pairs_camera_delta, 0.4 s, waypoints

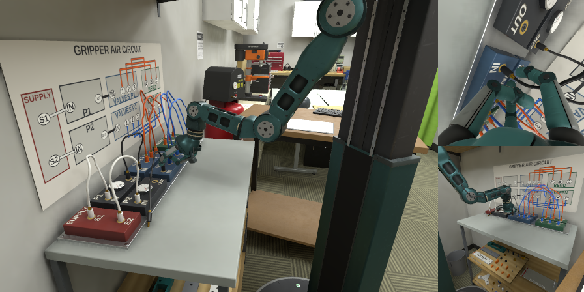R -204 66 983, -76 60 23, -64 -75 -15, 28, tips 0 30 107, 16 9 152, -16 9 152. Base. Camera 1350, 0 -93 -36

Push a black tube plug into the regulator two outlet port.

position x=+31 y=+4 z=-27 rotation rx=-2.6 ry=+3.9 rz=+0.2 grip=-1 thumb thumb_x=+0 thumb_y=+0 thumb_z=+0 index index_x=+0 index_y=+0 index_z=-1 middle middle_x=-1 middle_y=+0 middle_z=+0
